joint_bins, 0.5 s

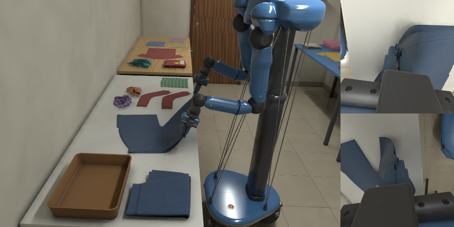R joints -13 -23 138 -4 -96 106, 349 -174 195, 33 0 -94, -94 7 -33, 4. L joints 6 -11 114 2 -84 82, 443 247 116, 34 0 -94, 94 -4 34, 9. Torso joints 787. Base. Camera 523 1634 950, 0 -89 -45, -100 -1 2

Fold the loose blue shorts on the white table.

130 132 124 129 126 127 3 127 132 123 128 128 128 13 128 66 128 128
